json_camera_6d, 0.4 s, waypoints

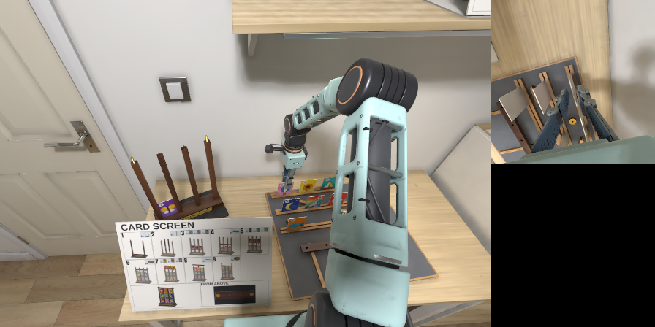R 162 71 937, 1 69 72, -15 -71 68, 22. Base. Camera 830, 0 -69 -72
{"arm": {"position": [0.162, 0.071, 0.937], "rotation": [-0.989, 0.110, -0.097, -0.146, -0.715, 0.684], "gripper": 0.022}, "base": [0.000, 0.000, 0.000]}

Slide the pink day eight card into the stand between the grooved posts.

{"arm": {"position": [0.162, 0.070, 0.937], "rotation": [-0.988, 0.117, -0.103, -0.155, -0.714, 0.682], "gripper": 0.000}, "base": [0.000, 0.000, 0.001]}
